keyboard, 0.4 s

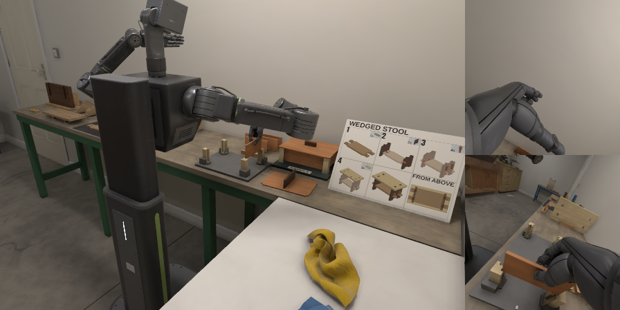R 97 477 1278, -21 96 -19, -75 -3 66, 3, tips 12 31 105, 19 45 105, 4 47 106, -8 34 55, -18 32 50. L -255 54 1536, 98 9 -19, -19 -1 -98, 81, tips 13 10 103, 18 -89 104, 3 -89 105, -11 -90 102, -24 -88 86. Base. Camera 617, 0 39 92, 100 0 0

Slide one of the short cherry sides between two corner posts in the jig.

R> f1 x3
